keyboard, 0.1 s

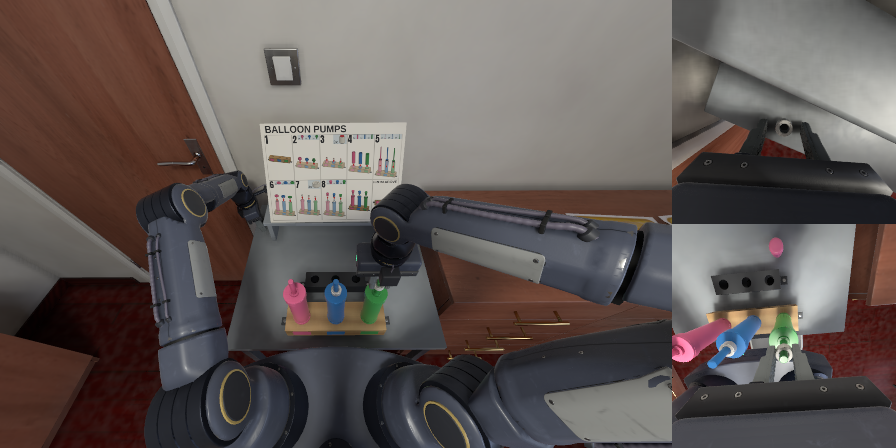R 94 481 226, 0 100 -1, 100 0 1, 22. L -290 727 592, 16 98 6, 35 0 -94, 48. Base. Camera 743, 0 78 63, 100 0 0

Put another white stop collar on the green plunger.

R> a1 f6 x22
